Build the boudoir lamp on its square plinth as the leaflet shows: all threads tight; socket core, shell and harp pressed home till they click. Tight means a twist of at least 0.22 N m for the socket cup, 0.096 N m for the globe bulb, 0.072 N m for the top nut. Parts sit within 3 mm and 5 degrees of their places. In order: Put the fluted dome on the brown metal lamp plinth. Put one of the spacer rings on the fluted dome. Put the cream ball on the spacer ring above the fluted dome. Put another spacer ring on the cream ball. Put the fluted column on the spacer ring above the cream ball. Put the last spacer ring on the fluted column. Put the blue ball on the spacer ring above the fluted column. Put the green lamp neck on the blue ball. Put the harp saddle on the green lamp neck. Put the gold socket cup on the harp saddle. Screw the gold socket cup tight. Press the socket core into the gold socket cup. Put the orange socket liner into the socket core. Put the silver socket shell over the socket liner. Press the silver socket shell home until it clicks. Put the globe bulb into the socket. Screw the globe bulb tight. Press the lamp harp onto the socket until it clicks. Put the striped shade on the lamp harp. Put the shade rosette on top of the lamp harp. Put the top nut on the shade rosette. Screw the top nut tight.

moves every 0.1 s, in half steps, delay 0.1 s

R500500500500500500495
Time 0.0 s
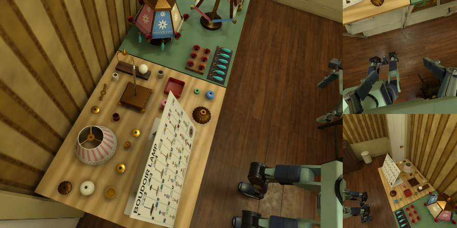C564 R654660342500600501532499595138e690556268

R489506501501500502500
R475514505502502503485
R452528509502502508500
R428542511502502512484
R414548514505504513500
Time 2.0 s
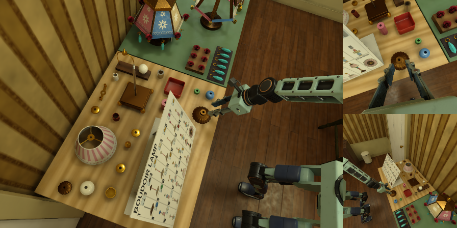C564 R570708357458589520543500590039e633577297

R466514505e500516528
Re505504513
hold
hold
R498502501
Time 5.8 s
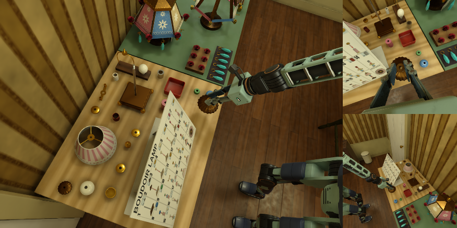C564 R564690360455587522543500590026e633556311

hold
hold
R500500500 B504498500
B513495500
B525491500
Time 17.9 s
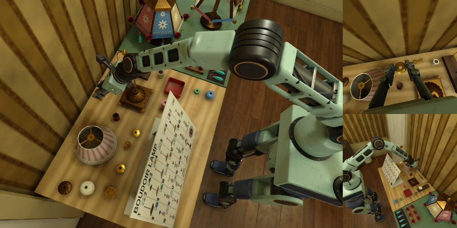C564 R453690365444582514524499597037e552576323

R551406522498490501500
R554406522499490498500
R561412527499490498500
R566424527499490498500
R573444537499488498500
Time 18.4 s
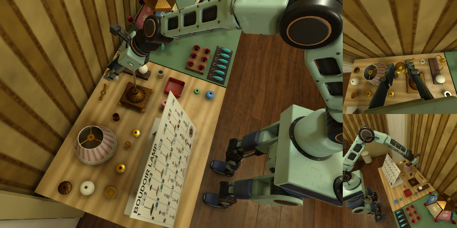C564 R470662372443582508514499599037e572552327

R577470539499488498500
R563494534500492500500
R541506523500496500500
R520508512499498498500
hold
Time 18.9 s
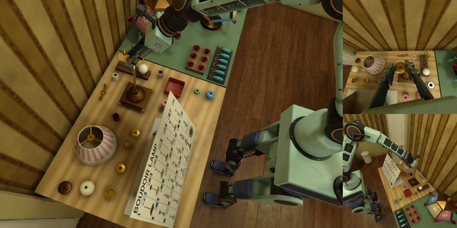C564 R486657380443582504506499600037e582547333

hold
hold
R500516500
R502530499
R501538502e489514513
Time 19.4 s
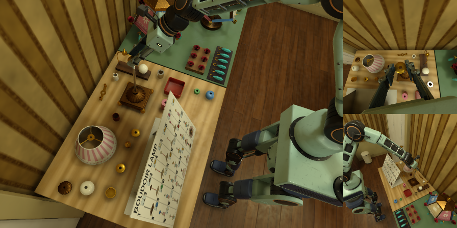C564 R486659380443582504506500600037e581548335

R500538500e488516516
R500558500e486526528
R500578500e484536546
R498594501e486548561
R499602503501500502500e489560575
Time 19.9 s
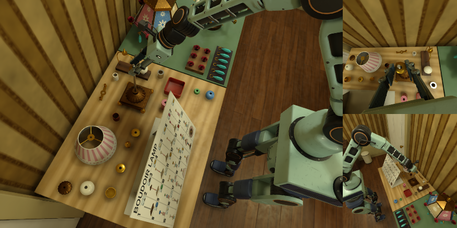C564 R486676380443582504506500600037e576557344

R498604501
R498604501
R498592501500498500500
R498572501
R497548502e525566557
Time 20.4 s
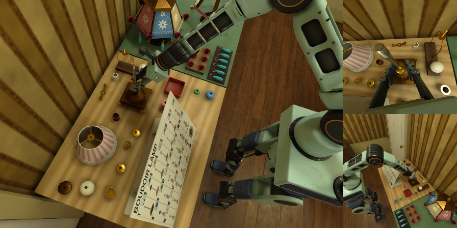C564 R486703380444582504506500600037e582580372

R497530502e511540528
R497514502e504518511
Re499504503
Re500500500
Re499500498
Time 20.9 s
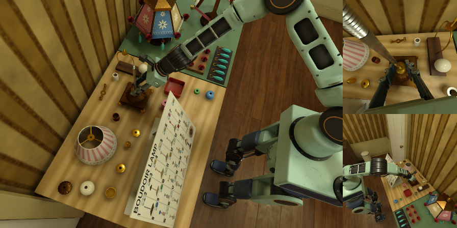C564 R486709380443582503506500600037e584585376

Re499498498
Re499498498
Re500500500
Re500500500
R497498502501500502512e499498498
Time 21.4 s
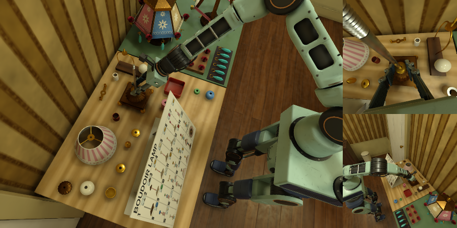C564 R486709380443582503506500600037e584585376

Re499498498
hold
hold
R502498499
R508484498
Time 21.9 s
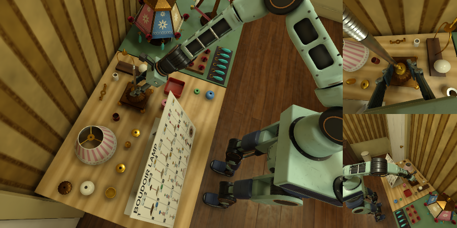C564 R486709380443582504506500600049e584585375

R519468496499498498500
R537452493499494494503
R550438488501490490504
R548422475500486488500
R541416459500482484500
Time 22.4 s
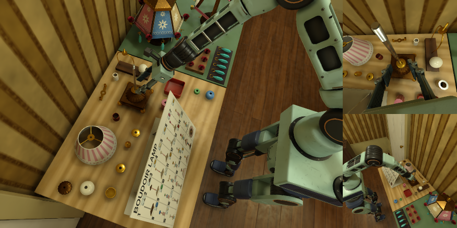C564 R495697378446584501500499600053e579563356

R515428437500482484500
R487440420501480486500
R465458417500482488500
R449472414501482493503
R441484412502482495500e464506433
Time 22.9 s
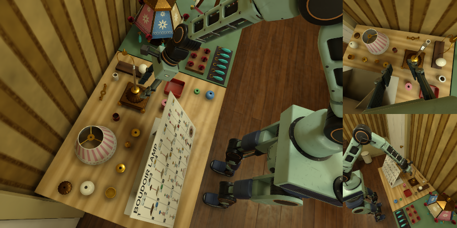C564 R494680362456589493485500599053e575553334

R440492414502486495500
R438498414501486497500
R439504415500486500500
R439512415500486500500
R440518414500486500503
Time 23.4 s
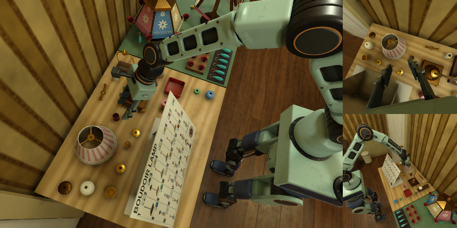C564 R475679335461591487469500595056e563558316

R442522413498488501500
R447526415499488503500
R450534411500488504500e468542463
R454538414498488505500e469546465
R455544413497488504500
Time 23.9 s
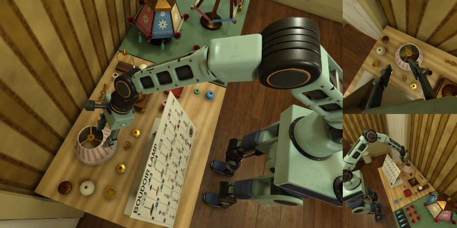C564 R460686311462591482457500590059e554570306

R460548417498488505503
R466554418497490506500
R470560418495490507500
R473564423495490507500
R476562433497490506500
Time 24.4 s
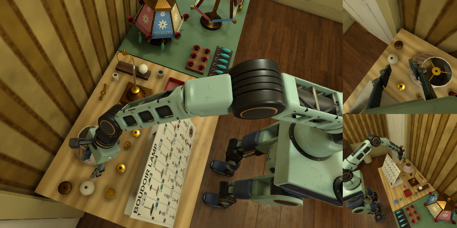C564 R451700290461589476449500586062e548583301

R483550450498492505500
R489534465497496504503
R495516482
hold
hold
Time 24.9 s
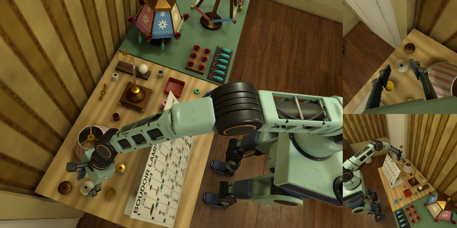C564 R447711278459587472444500583065e544595298

hold
R500500500
hold
hold
R494516501
R488532500
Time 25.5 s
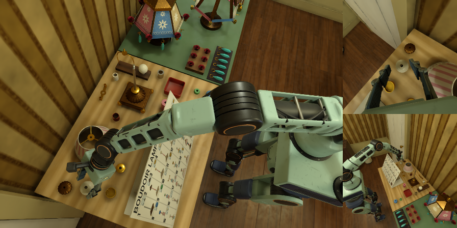C564 R446711277459587472444500583065e544595298

R491548500
R497550499
R500542500
R500528500
R500514500
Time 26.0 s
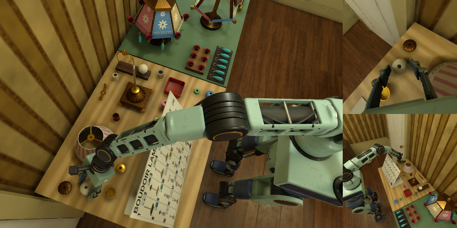C564 R445724277459587472444500583065e542607299

hold
hold
R501500502500500500481
hold
R500500500
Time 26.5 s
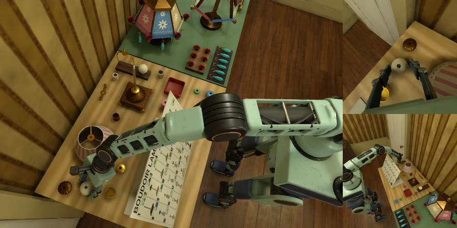C564 R445724278459587472444500583060e541607299

hold
hold
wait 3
R500482500
R500460504
R506434519500504500500e512436500
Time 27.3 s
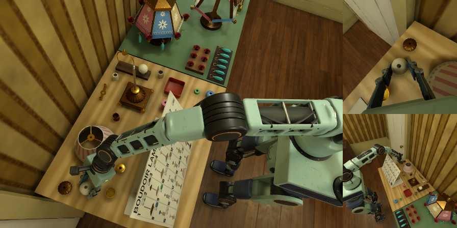C564 R445722277459587472444500583050e542603299

R514420538500508500500e516418505
R519416554502512499500e521414513
R523418565501514497500e525418520
R524422571501514497500e528424521
R525428573501514497500e531432522
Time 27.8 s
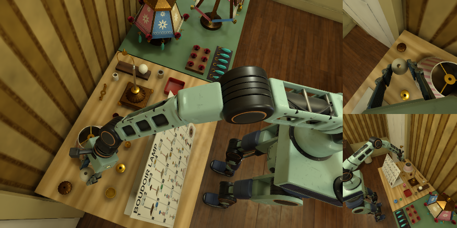C564 R450700290456587476452500588050e548581303

R526430579501514497500e533436523
R527434581499514498500e532442521
R528436583499514498500
R531440584502514499500
R533444583502516499500
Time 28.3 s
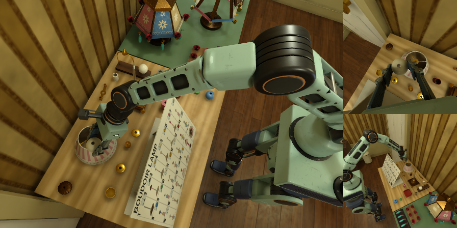C564 R457683310455587482463500593050e556567309

R535444586500516500500
R536446588499514498500
R536450585499514498500
R536450585500516500500
R536452585500516500500
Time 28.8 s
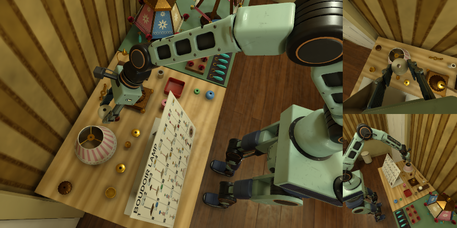C564 R468667336452587489479500598050e568553317

R539454590500516500500e530474513
R539458590500516500500
R539464590500518500500
R540472592500516500500
R539486593500516500500
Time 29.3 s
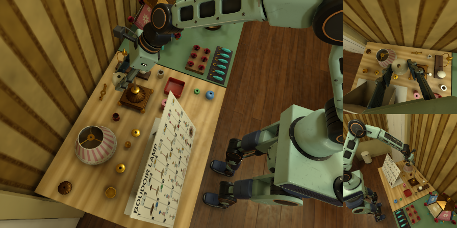C564 R479655361451587497495500600050e576547323

R535498586500516500500
R527508568503514501500
R519510547503508501500
R508506523500504500500
R501502506
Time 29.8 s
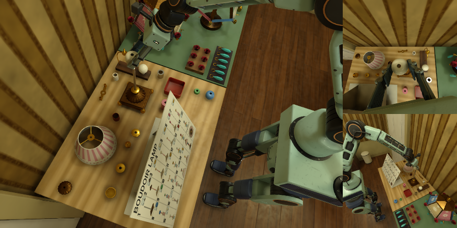C564 R486655379450587503505500600050e578548328

hold
hold
hold
hold
R500514500
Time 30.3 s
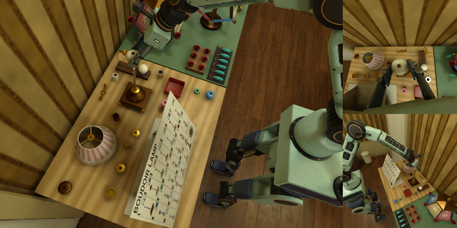C564 R487656380450587503506500600050e578548328

R500528500
R500528500
R500518500
R501510497
hold
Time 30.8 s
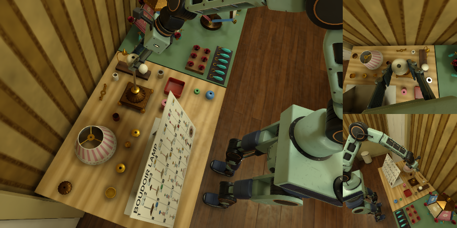C564 R487661380450587503506500600050e576550330

R500500500
hold
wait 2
R500516500
R500536500
R498562501e480526518
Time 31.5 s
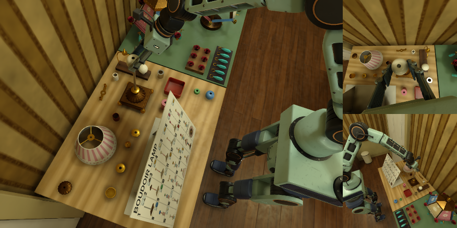C564 R487664380450587503506500600050e575551332

R498576501
R500588500
R501590502
R500588500501500502500
R498586501
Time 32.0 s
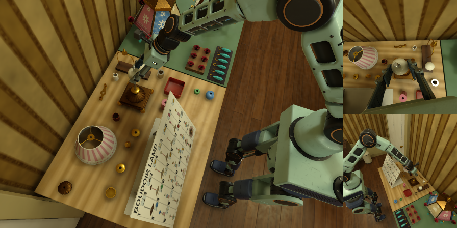C564 R486684380451587503506500600050e570560339

R498576501
R498564501
R498544501
R498528501
R498512501e493508499
